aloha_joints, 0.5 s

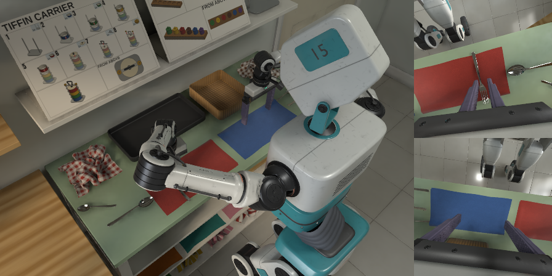R joints 100 37 -92 109 -81 91 -109, 420 -135 912, 0 0 -100, 0 100 0, 128. L joints -50 131 35 109 108 -62 38, 431 298 846, 0 0 -100, 10 100 0, 26. Torso joints 293. Base. Camera -267 718 1942, 51 -44 -74, -65 -76 0
[-0.871, 2.284, 0.605, 1.911, 1.893, -1.074, 0.658, 0.21, 1.741, 0.650, -1.603, 1.897, -1.420, 1.594, -1.896, 1.00, 0.293, 0.000, 0.000, 0.000]

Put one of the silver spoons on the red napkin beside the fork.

[-0.858, 2.183, 0.600, 1.865, 1.870, -1.142, 0.199, 0.21, 1.741, 0.650, -1.603, 1.896, -1.420, 1.594, -1.896, 1.00, 0.293, 0.000, 0.000, 0.000]
